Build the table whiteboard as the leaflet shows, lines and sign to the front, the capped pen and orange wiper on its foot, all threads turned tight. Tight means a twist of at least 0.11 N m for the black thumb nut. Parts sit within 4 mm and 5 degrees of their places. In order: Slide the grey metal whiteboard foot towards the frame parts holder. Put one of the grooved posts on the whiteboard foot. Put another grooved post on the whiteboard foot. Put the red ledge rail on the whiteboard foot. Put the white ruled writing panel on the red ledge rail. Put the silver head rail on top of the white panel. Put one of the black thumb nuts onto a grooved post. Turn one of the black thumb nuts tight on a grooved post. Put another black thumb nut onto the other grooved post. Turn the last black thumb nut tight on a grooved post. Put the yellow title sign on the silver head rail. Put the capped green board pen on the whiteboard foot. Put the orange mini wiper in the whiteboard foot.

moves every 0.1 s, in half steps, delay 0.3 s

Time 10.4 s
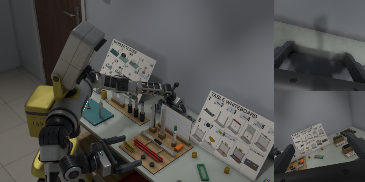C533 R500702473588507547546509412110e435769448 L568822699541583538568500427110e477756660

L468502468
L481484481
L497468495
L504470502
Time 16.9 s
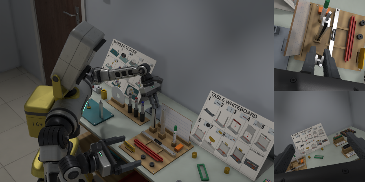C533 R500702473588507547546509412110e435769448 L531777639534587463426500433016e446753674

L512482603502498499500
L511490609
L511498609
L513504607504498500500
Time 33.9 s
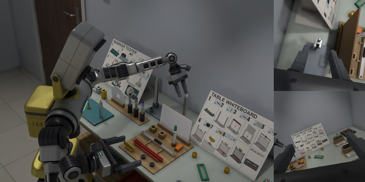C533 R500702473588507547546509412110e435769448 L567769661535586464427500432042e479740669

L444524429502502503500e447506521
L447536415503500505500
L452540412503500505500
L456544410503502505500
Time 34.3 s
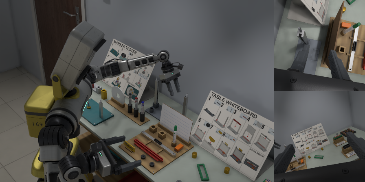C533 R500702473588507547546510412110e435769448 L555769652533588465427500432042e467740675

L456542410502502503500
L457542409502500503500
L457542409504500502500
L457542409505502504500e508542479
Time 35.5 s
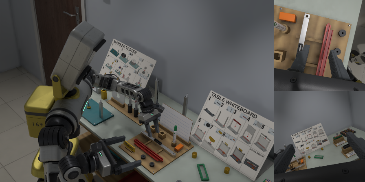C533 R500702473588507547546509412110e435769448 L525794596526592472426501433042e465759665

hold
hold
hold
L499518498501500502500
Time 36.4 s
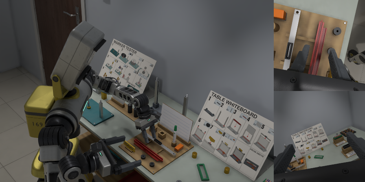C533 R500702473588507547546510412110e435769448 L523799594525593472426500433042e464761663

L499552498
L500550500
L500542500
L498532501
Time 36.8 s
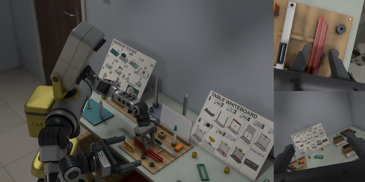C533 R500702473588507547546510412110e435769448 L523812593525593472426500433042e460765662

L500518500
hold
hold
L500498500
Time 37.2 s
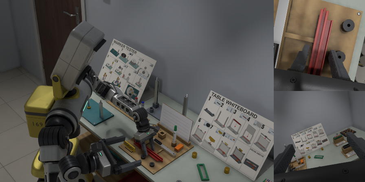C533 R500702473588507547546509412110e435769448 L522820593525593472426500433042e459767660

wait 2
L500500500501500502460
L500500500501500502460
L500500500500500500472
hold
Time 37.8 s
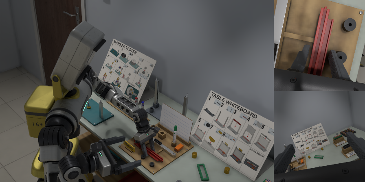C533 R500702473588507547546509412110e435769448 L523820593525593472426500433036e459767660

L501490502
L501470502
L505446511
L510430527e508472521
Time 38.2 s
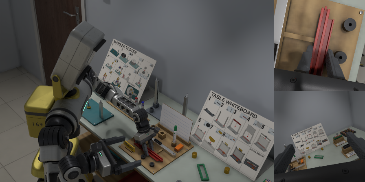C533 R500702473588507547546509412110e435769448 L522820593525593473426500433028e459767661

L514422545501500502500
L517422558
L522426566
L526432571
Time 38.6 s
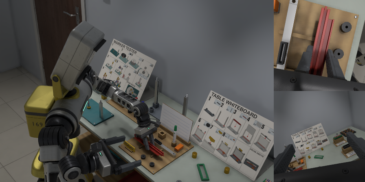C533 R500702473588507547546510412110e435769448 L524808597525593473426500433028e461761665

L527436577501498502500
L526440580
L526444580
L529446581
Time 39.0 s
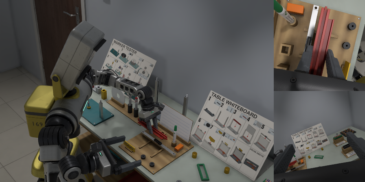C533 R500702473588507547546510412110e435769448 L529792612524593473426500432028e461748674

L531448584
L532450586501500502500e501472509
L532454586e507484503
L534458585503500501500
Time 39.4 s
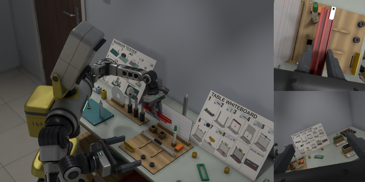C533 R500702473588507547546510412110e435769448 L535780630524593473427500432028e459736679

L536462588
L537468590
L542474589
L544482590
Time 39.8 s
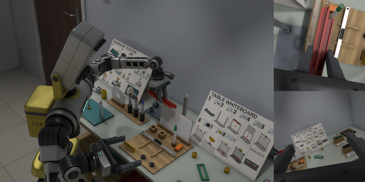C533 R500702473588507547546509412110e435769448 L543770648523594474427500432028e462733679

L544492578503498501500
L540504557
L528508534503500501500
L514506515
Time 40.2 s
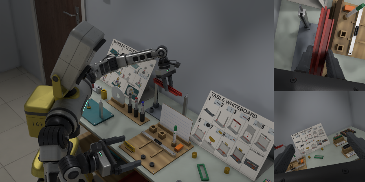C533 R500702473588507547546509412110e435769448 L552765668523594474427499432028e472734675

hold
hold
hold
L498514501
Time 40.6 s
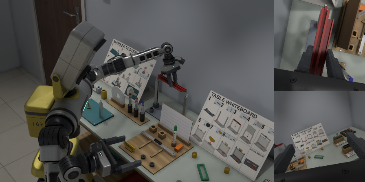C533 R500702473588507547546509412110e435769448 L557766674523594475427500432028e477734672

L498530501499500498500
L499532503
L499524503
L498516501
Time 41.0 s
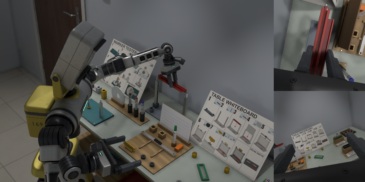C533 R500702473588507547546509412110e435769448 L556768674523594475427500432028e476735673

L499512498
L502508496
L506508494
L504508495
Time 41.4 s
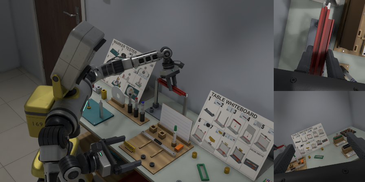C533 R500702473588507547546510412110e435769448 L556772674523594475427500432028e475736673

L502510499
L498512501
L498510501
L499504503
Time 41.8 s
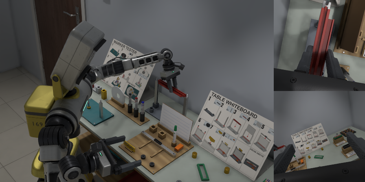C533 R500702473588507547546510412110e435769448 L557774673523594475427500432028e475737672

hold
L500500500
hold
L500502500
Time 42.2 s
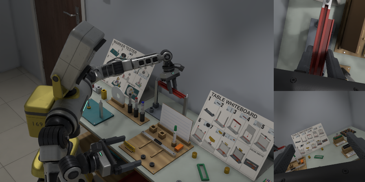C533 R500702473588507547546509412110e435769448 L557776674523594475427500432028e475737672

L498518501498500497500
L498538501495500496500
L498556501
L502570499499500498500
L500578500e499534487
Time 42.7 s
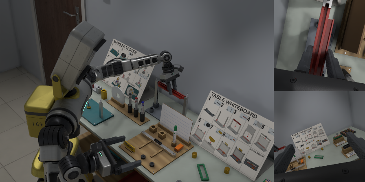C533 R500702473588507547546509412110e435769448 L557780674525593473427500432028e473739673

L500580500
L500578500
L500576500
L500568500
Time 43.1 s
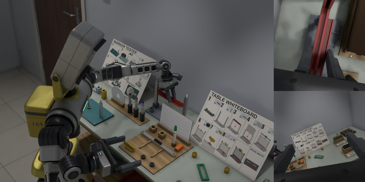C533 R500702473588507547546509412110e435769448 L557796674526593473427500432028e473745670

L500554500
L498538501
L500524500
hold
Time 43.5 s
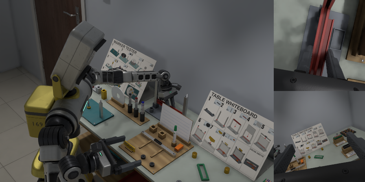C533 R500702473588507547546509412110e435769448 L557810674526593473427500432028e474749667

L500502500
hold
hold
hold
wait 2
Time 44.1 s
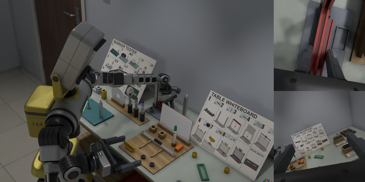C533 R500702473588507547546510412110e435769448 L557814674526593473427500432028e475751665

hold
L498502501500500500511
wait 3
L498488504
L492468510
L487446510497500499500
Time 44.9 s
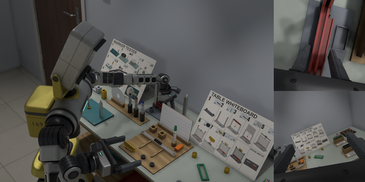C533 R500702473588507547546510412110e435769448 L556814674526593473427500432039e475751665

L487432506494500499500
L495422492493500497500
L504412469491500496500
L510412449488500496500e492486510
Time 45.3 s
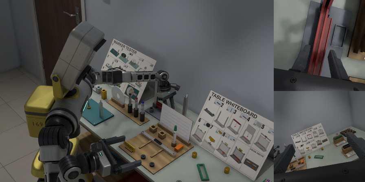C533 R500702473588507547546509412110e435769448 L555806676526592472427500432039e471747670

L514416435485500495500
L516426424485500495500
L516434417487500494500
L514448406487500494500
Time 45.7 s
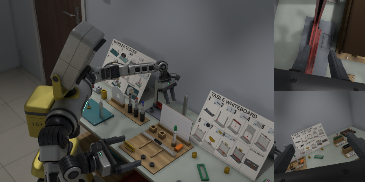C533 R500702473588507547546509412110e435769448 L556788668529589465427497432039e469743673

L515464399484500493500
L514482406487500494500
L514496425491500496500
L511502453
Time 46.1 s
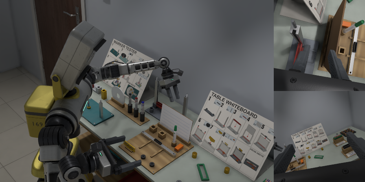C533 R500702473588507547546509412110e435769448 L559775649533584457427494432039e470744672

L506502480
hold
hold
hold
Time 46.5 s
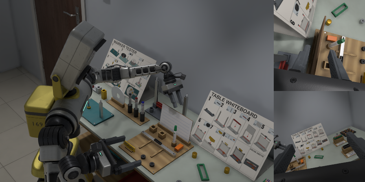C533 R500702473588507547546510412110e435769448 L561774635534581452427491433039e472747669

L498522501498500501489
L497544499
L495556496e487526491
L495554496
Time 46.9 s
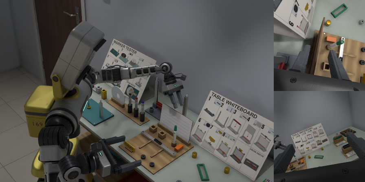C533 R500702473588507547546509412110e435769448 L561775635534581452427491433028e472747669

L496546498
L499532498
L499516498
hold
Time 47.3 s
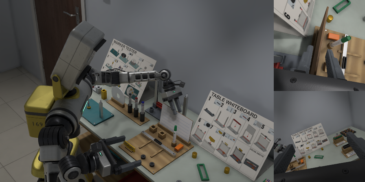C533 R500702473588507547546510412110e435769448 L560786634534581451427490433028e470752667

hold
L500500500
L500500500499500498472
hold
hold
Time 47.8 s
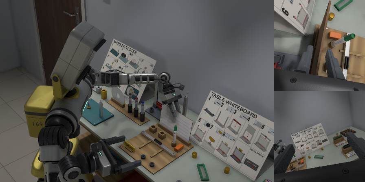C533 R500702473588507547546509412110e435769448 L560788634534581451427490433028e470753667

hold
L500496500
L501478502
L504456502
L503438508
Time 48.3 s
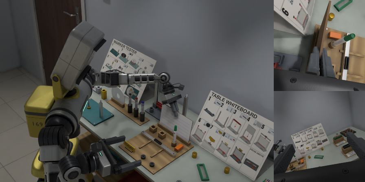C533 R500702473588507547546509412110e435769448 L560788634535580451427491433004e470753667

L497426514
L481418531
L466414547
L454418559
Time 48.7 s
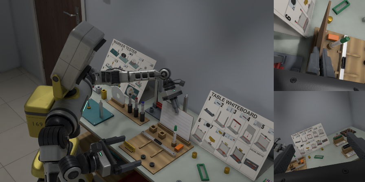C533 R500702473588507547546510412110e435769448 L560780635535580451427491433004e471750669

L451424566502502499500e459454533
L456428572504502500500e465454527
L462426575506500499500e472452522
L475422577507500496500
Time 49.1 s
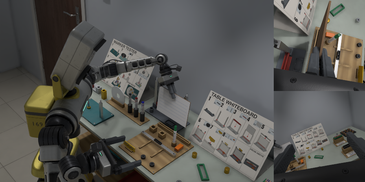C533 R500702473588507547546509412110e435769448 L553760646535580451427491433004e464738677

L490424575507500496500
L506438562
L517454546503498498500
L523462537503500498500
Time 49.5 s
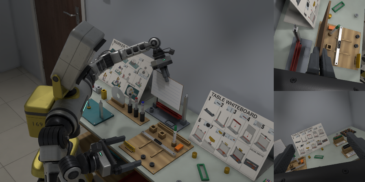C533 R500702473588507547546509412110e435769448 L546746660536581454426495433004e460730680

L528466534503500498500
L538476535503500498500
L540486529503500498500
hold
